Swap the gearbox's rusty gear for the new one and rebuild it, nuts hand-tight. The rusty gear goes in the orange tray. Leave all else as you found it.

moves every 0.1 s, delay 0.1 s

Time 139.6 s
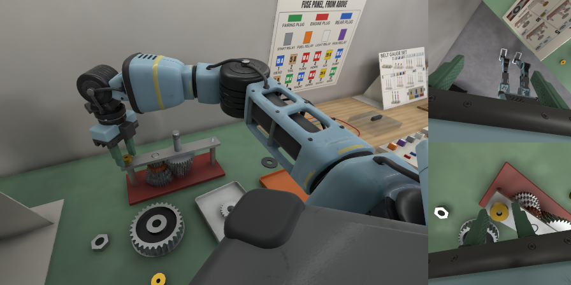C535 R438591355500600501544499590039e516536347 L399525222500600500559500581110e425482150 E446536

R500500500500549501500
R500500500500554501500
R500500500500555501500e499494499
R500500500500554501500
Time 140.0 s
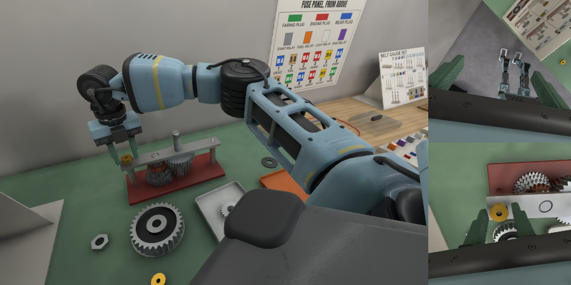C535 R438591355500600502592500539039e516535347 L399525222500600500559500581110e425482150 E446536

R500500500499555501500
R500500500499555501500
R500500500500554501500
R500500500500554500500
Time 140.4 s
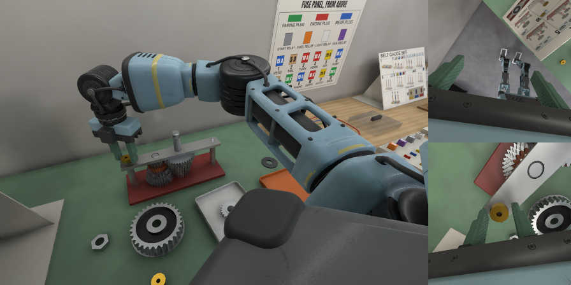C535 R438591355499600501591501459039e516534347 L399525222500600500559500581110e425482150 E446536

R500500500500555500500e500496499
R499500500500555501500
R500500500500555501500
R500498500500555501500e500492498
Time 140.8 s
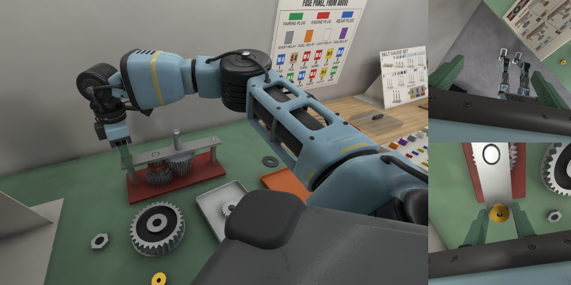C536 R439590355500600501520501402039e516532347 L399524221500600500559500581110e425482149 E446536

R501500500500555501500
R499500500500554501500
R501503500500554500500
R500499500500555500500
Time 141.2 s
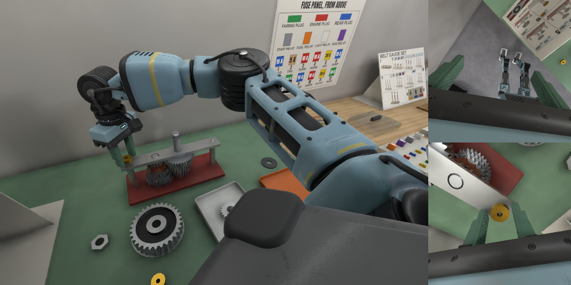C535 R438592355500600501450501413039e515531346 L399526222500600500559500581110e425482150 E446536

R500499500500555501500
R500500500500555501500e500494499
R500500500500555501500
R500500500500554500500
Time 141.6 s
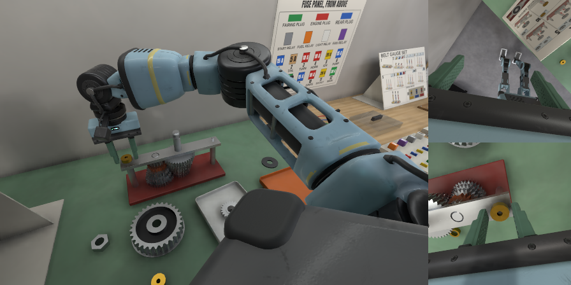C535 R439590355500600501402500479039e516528345 L399524221500600500559500581110e425482149 E446536

R499498500500554501500
R500501500500555501500e499494499
R500500500500555501500
R500499500500555501500
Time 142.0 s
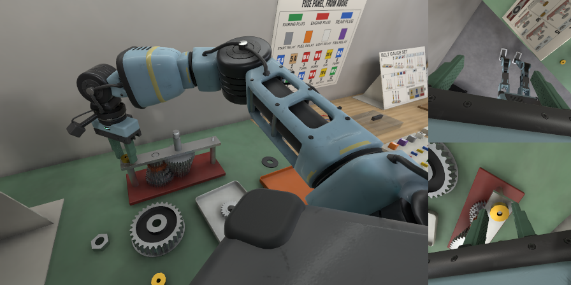C535 R438591355499600501419498558039e515526345 L399525222500600500559500581110e425482150 E446536

R501502500499542500500
R500500500500520500500
R500500500500505500500
hold
